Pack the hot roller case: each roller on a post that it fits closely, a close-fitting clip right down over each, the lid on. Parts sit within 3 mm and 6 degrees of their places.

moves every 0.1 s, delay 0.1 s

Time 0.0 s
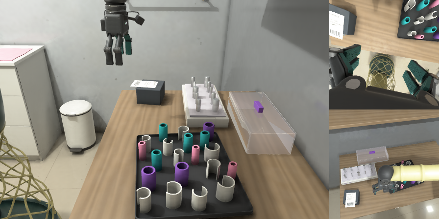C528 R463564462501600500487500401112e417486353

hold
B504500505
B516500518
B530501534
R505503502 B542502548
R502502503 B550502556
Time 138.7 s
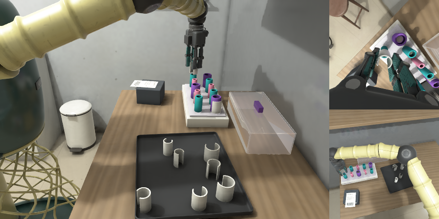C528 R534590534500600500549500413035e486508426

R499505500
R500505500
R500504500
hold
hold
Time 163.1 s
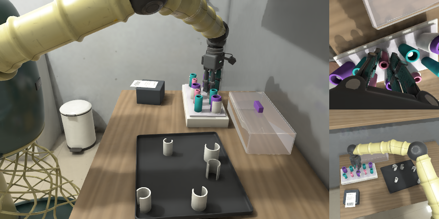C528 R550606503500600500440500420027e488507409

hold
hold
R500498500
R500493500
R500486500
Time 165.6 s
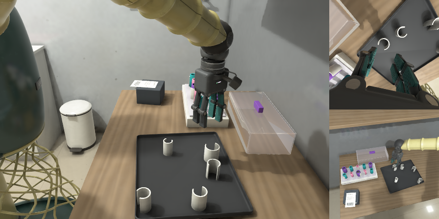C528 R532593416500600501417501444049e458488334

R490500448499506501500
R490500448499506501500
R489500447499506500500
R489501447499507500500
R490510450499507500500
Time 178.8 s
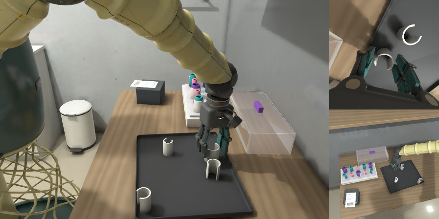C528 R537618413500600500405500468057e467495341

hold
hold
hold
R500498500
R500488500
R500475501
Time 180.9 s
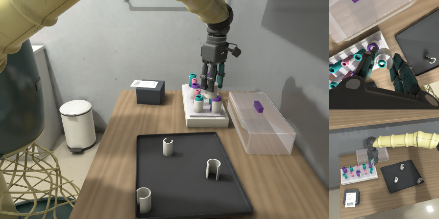C528 R543587466499600499431499428042e477488378

R506501552501489500500e510509544
R506500553500489500500e510513544
R506500554500489499500e509516544
R505500553501489499500e507516545
R505500553501489499500e505517546
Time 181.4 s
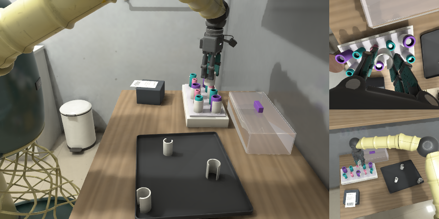C528 R546587498499600499450499414042e483495402

R506500553500489499500e503518547
R506501552500490499500e502520548
R505502547501491499500e500519543
R504503539501492499500e498517537
R503503526500495499500
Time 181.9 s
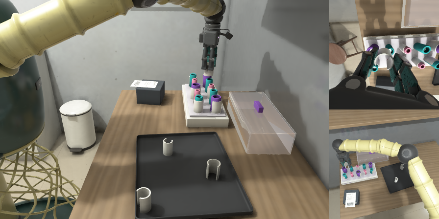C528 R549587523499600499466499406042e485506428

R502503515
R501503506
R500502501
R500500499501500500500
R500500500
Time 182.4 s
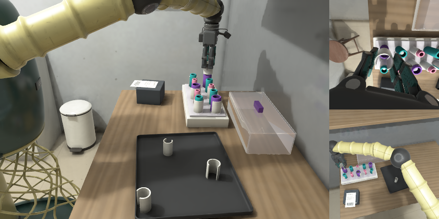C528 R550589534500600499472499404042e484510436

R500500500
hold
hold
hold
R500501500
R500502500
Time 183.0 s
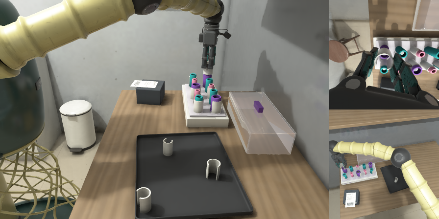C528 R550589534500600500472500404042e484510435

R500504500
R500505500
R500505500
R500505500
R499505500
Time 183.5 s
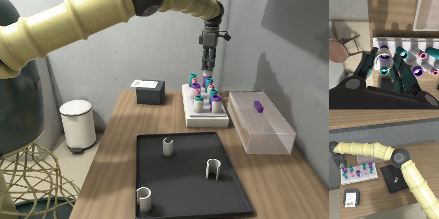C528 R551592534500600500472500404042e485511435

hold
hold
hold
R500509500
R500519499
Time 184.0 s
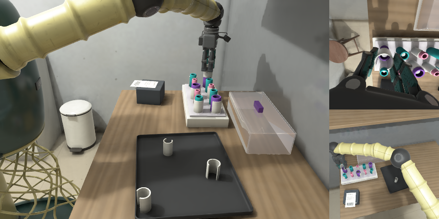C528 R550593534500600500472500404042e485512435

R500526499
R500525500
R499520500
R499515500
R500508500
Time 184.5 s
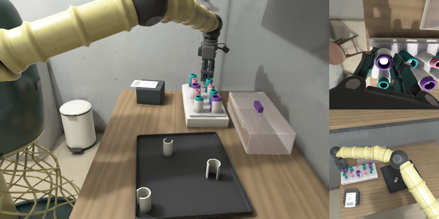C528 R550605533500600500472500404042e487518436

R500502500500500500514
R500501500500500500509
hold
hold
R499498500
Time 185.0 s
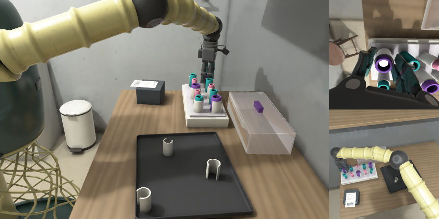C528 R551607533500600500472500404051e487519436

R500493501
R500486501e497491502
R500479500
R499476497
R498477484500502500500
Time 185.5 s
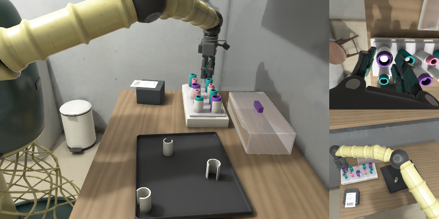C528 R550601534500600500472500404051e486515436

R497480469500505500503
R495487455500510500500e499473459
R494495448500514501500
R494499446500515501495
R494500445499515501500
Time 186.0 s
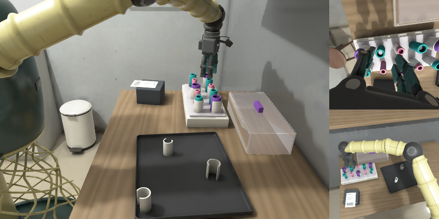C528 R548593513500600500456500410054e486503418

R494499445499516501500e493480456
R494499445500516501500e491480456
R494500445500516501500
R494500445499516500500
R494500446499516500500
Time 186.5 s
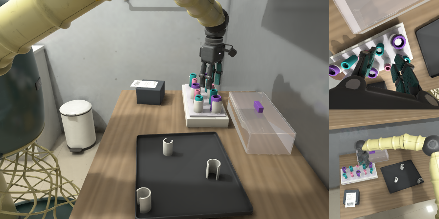C528 R545593483500600500432501427049e482493393

R494499446500516501500e486486460
R494499446500515501500
R494499446499515501500
R494500445499516501500
R494500446499516500500
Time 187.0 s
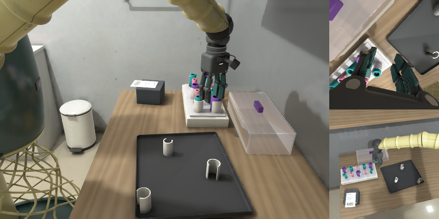C528 R542593456500600501415501448049e474486370

R494499446499515500500e480491465
R494499446499515500500e479491466
R494499446499515501500e479494465
R494499446500516501500e479496465
R495500446500516500500
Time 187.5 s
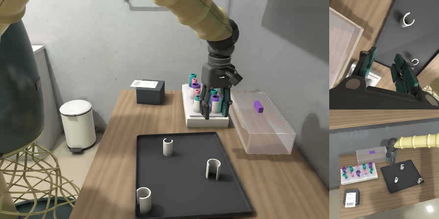C528 R538593423500600500403500477049e463482349

R494502446499516500500
R494509450499515501500
R495518454499515500500
R497529467499514500500e496506488
R498532481499511500500e504506499
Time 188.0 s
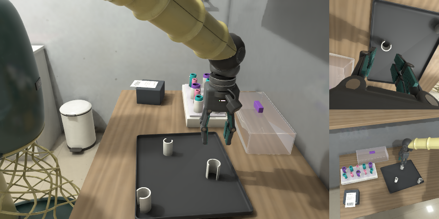C528 R535599396500600501400500507049e453483331

R499526493499507500500e507506503
R499517498e506505503
R499508500
R500503501500500500500
hold
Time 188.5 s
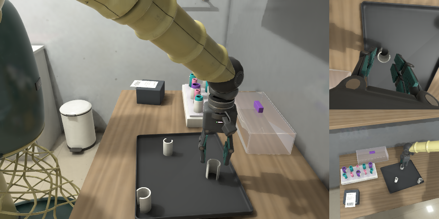C528 R535609393500600500401500515049e455486331

hold
R500499500
hold
R500501500
R499509501
R499518501
R500519501
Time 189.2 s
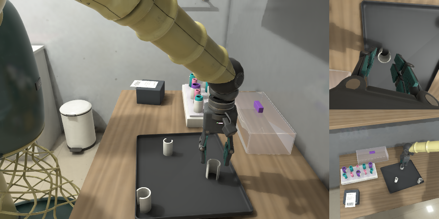C528 R535611393500600500401500515049e456487332

R500515500
R500507500
hold
hold
R499500501
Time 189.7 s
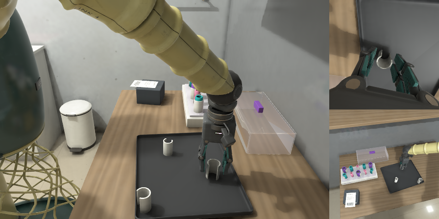C528 R535617393500600500401500515049e458490332

hold
hold
R500499500500500500474
hold
hold
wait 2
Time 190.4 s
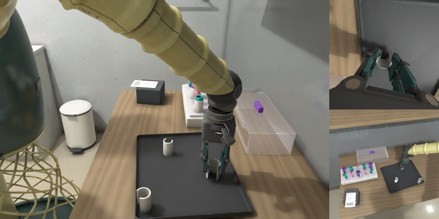C528 R535617393500600500401500515034e458490332

hold
R500494501
R500483501
R500469501500499500500e488487497
R500456502500496500500e483483496
R501450508500493500500
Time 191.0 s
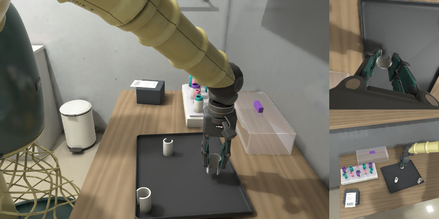C528 R535610393500600500401500515034e455487331

R502452517500492500500
R504461529499491501500
R506474541499491501500
R508486549500490500500e518493532
R508495552500490500500e521496535
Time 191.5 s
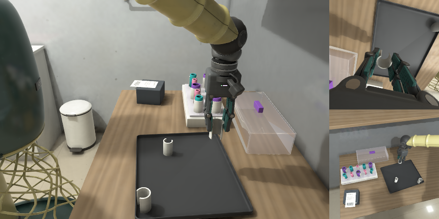C528 R537588405500600499400500500034e453480336

R508499552500491500500e522500535
R508501552501491500500e521503535
R509500552501490499500e519503535
R508500552501490499500e519504536
R507500552501491500500
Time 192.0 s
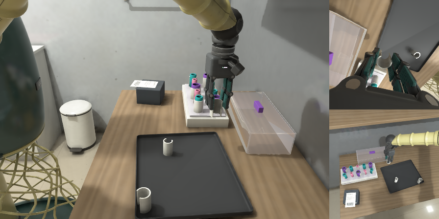C528 R541587433500600499402500481034e464479356

R508500552501491500500
R508500552500490499500
R508500552500490499500e515508540
R508500552501491500500e514509540
R508500552501491500500
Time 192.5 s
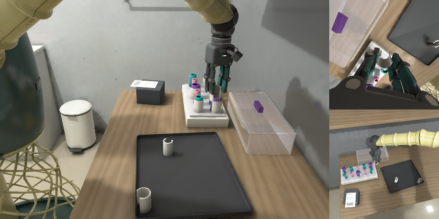C528 R546587461500600499407500464034e474484377

R507502548500491499500
R506502542500492499500
R505502531501495499500
R503503519501497500500
R501504509
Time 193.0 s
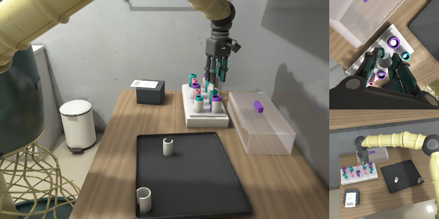C528 R549587484500600499413499451034e480490396

R500503504
hold
hold
hold
hold
R500500500
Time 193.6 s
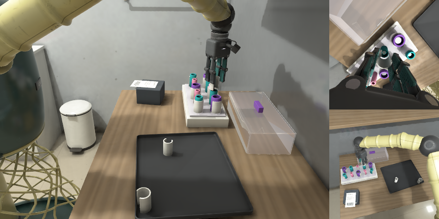C528 R550589488500600500414500450034e481492398

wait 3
R500501499
R500503499
R500504499
R499505500
R499505501e499499503
R500505501
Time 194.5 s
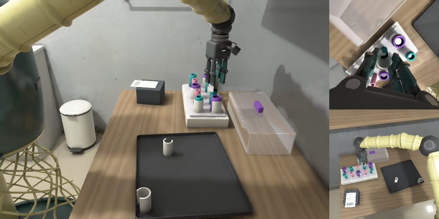C528 R550591487500600500414500450034e482492398

R500503500
R500502499
hold
hold
R500509500
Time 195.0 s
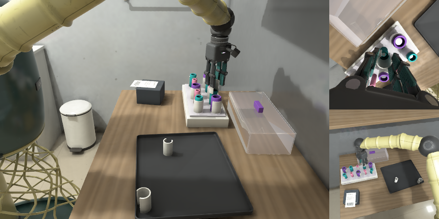C528 R550592487500600500414500450034e482492398

R500519500
R500525500
R500525500
R499521500
R499515500
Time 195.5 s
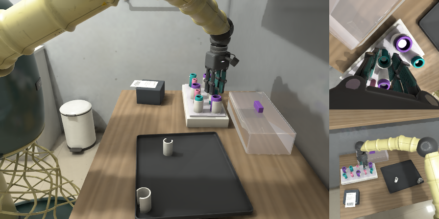C528 R550602487499600500414499450034e484497399

R500507500
R500502500500500500514
R500502500500500500509
hold
hold
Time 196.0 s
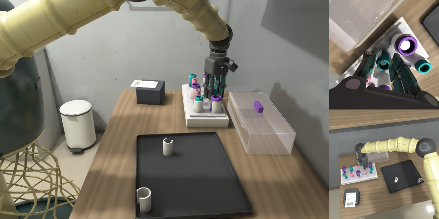C528 R550606487500600500414500450043e485499400

R499497500
R499492500
R500487500
R500480501e494488500
R499476499
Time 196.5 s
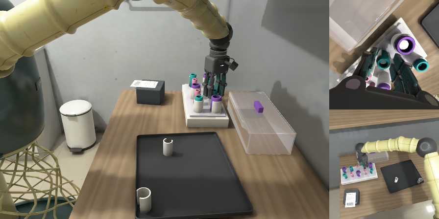C528 R550603487500600500414500450044e485498399

R493476487500499500500
R486481473500497500506
R481488461500493500500
R477495455500490500500
R476499453500489500500e485488453
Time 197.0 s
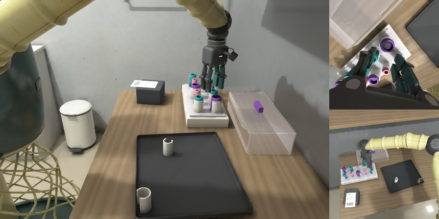C528 R545593477500600500416500445050e479489387

R475499452500489500500
R475499452499489501500
R475500453499489501500
R476500452499489501500
R475500452499489501500e478499453
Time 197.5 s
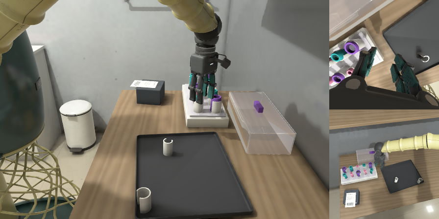C528 R533593454501600500428501431050e470485361

R475500452500489501500e476500453
R476500452500489501500
R476500452499490501500
R476500452499489500500
R475500452499489500500
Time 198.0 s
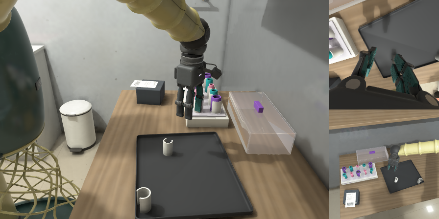C528 R520593428500600501444501417050e457486334

R475499452499489501500
R476500452499489501500
R476500452499489500500
R476500452499489500500
R475499452499489501500
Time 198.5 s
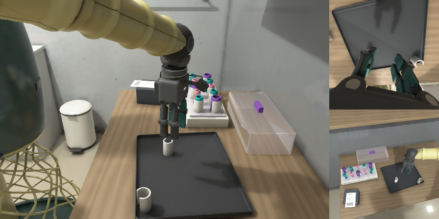C528 R505593399501600501464501407050e438496307

R475500452499489501500
R476502452499489501500
R478511456499490501500
R480520461499490500500
R486528472498491500500e477552478
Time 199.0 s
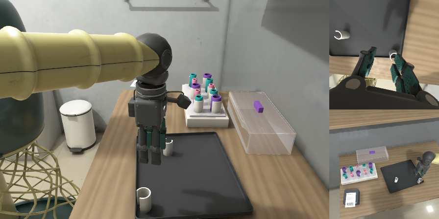C528 R492594374500600501483501401050e415518283

R492532483498492501500e490544487
R497527492498495501500e498530494
R498517498499498500500
R498507500
R499503500
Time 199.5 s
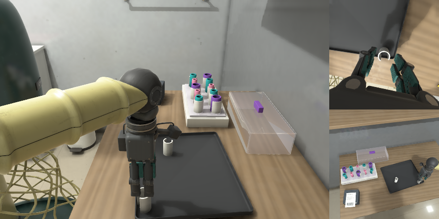C528 R488608365500600500495500400050e408540276

hold
hold
hold
hold
hold
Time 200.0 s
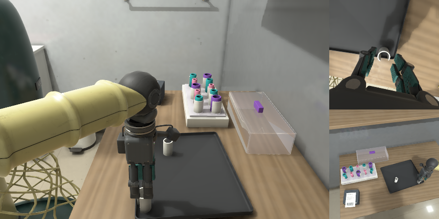C528 R487609365500600500495500400050e407540276

R499510501
R498520501
R498521501
R499515501
R500508501
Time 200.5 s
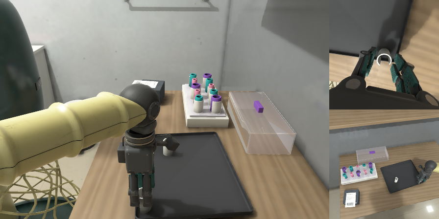C528 R487616365500600500495500400050e408540276

hold
hold
hold
R499499500500500500474
hold
hold
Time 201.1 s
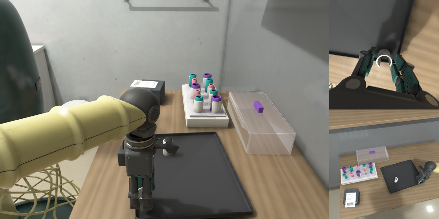C528 R487618365500600500495500400046e408541276

R500500501
hold
hold
R500494500
R500483500
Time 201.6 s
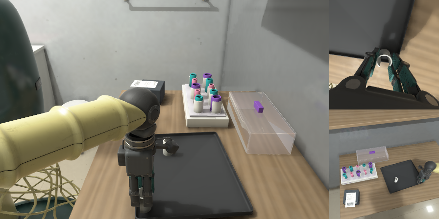C528 R487618365500600500495500400034e409541276

R500468501
R500456502
R502451508
R506452516
R512460528500499501500
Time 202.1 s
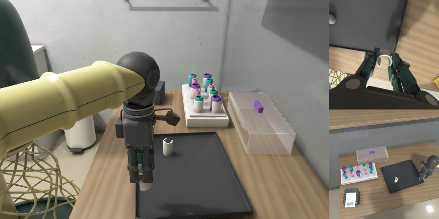C528 R487600366501600500495500400034e407537276

R516472539
R518485545
R520493548e541456537
R520498550
R520501550
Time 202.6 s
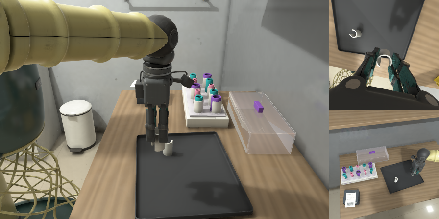C528 R496586386500600499496499400034e425509292

R520501550
R520500550501499499500
R520500550
R521501549
R521501550
